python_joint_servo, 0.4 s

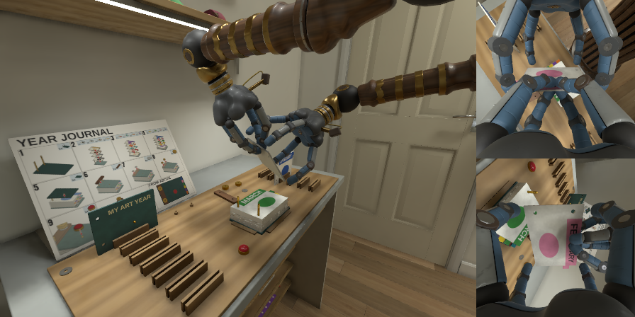R joints 5 -13 -5 90 58 -53 -38, 549 -35 991, 49 69 -53, 79 -8 61, 171, tips 0 -95 179, 94 0 179, 0 96 179, -94 0 179. L joints -30 19 26 72 20 -104 19, 571 -1 1017, -30 -43 -85, -92 -9 38, 5, tips 0 12 178, 12 0 178, -1 -13 178, -12 -1 179. Torso joints 743. Base. Camera 249 504 1168, 59 -75 -30, -79 -61 -1
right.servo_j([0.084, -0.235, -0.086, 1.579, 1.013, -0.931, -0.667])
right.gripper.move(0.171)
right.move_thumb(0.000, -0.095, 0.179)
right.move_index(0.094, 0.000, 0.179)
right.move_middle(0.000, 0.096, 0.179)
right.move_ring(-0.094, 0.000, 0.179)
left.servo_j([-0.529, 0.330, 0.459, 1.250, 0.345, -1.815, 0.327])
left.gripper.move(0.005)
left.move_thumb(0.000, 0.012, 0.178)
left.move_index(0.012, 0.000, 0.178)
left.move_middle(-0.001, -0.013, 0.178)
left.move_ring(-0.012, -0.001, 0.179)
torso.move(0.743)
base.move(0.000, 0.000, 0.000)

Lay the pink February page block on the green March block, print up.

right.servo_j([0.075, -0.216, -0.101, 1.543, 1.012, -0.901, -0.685])
right.gripper.move(0.162)
right.move_thumb(0.000, -0.091, 0.179)
right.move_index(0.085, 0.000, 0.179)
right.move_middle(0.000, 0.090, 0.179)
right.move_ring(-0.085, 0.000, 0.179)
left.servo_j([-0.529, 0.329, 0.459, 1.252, 0.346, -1.815, 0.327])
left.gripper.move(0.000)
left.move_thumb(-0.001, -0.002, 0.170)
left.move_index(-0.004, -0.005, 0.168)
left.move_middle(0.000, 0.006, 0.167)
left.move_ring(0.009, 0.007, 0.166)
